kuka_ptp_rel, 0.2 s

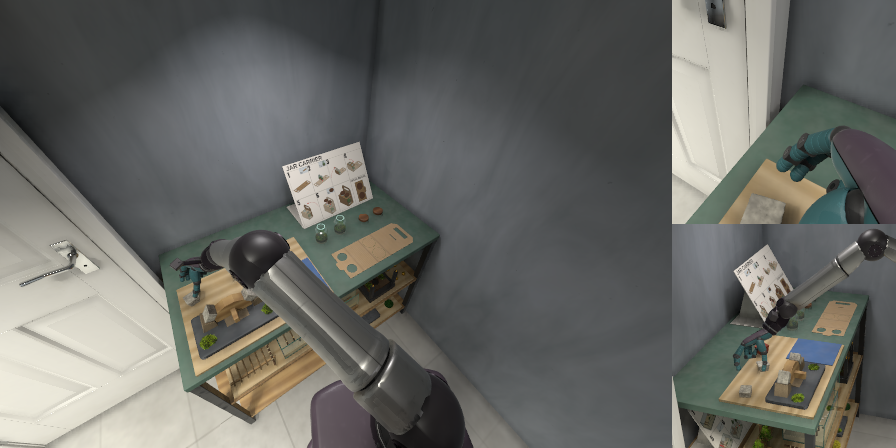R joints -45 66 -6 63 73 24 -42, 524 557 116, -31 40 -87, 81 58 -2, 71, tips 15 4 125, 24 90 126, 7 90 125, -10 40 66, -21 39 59. Torso joints 751. Camera 23 144 839, 70 -11 -71, -15 -99 0

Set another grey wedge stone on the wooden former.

PTP_REL {A1 3.37, A2 5.55, A3 3.24, A4 -6.19, A5 1.55, A6 4.12, A7 -2.46}
GRIP(71.5)
